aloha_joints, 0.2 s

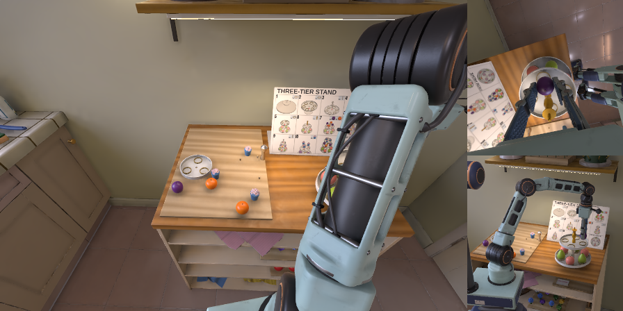R joints 26 30 -40 79 20 78 36, 357 -420 228, 0 1 -100, -98 21 0, 39. Torso joints 327. Base. Camera 2 122 620, 73 -11 -67, -15 -99 0
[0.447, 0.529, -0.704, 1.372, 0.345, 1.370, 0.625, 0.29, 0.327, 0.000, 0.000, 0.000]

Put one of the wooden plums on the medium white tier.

[0.450, 0.541, -0.699, 1.372, 0.351, 1.360, 0.625, 0.22, 0.327, 0.000, 0.000, 0.000]
